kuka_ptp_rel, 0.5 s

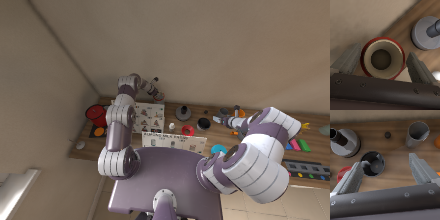R joints 40 -4 86 72 -86 -30 -137, 434 -358 254, 63 11 -77, 18 -98 0, 94. L joints 5 68 7 64 59 34 74, 653 127 209, 36 -46 -81, -79 -61 0, 94. Torso joints 885. Base. Camera 13 7 947, 54 6 -84, 10 -99 0

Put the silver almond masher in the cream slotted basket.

R: PTP_REL {A1 0.00, A2 -0.06, A3 0.03, A4 0.03, A5 0.02, A6 0.00, A7 -0.03}
L: PTP_REL {A1 3.34, A2 -9.03, A3 1.69, A4 7.63, A5 0.30, A6 0.24, A7 -1.23}
L: GRIP(60.0)
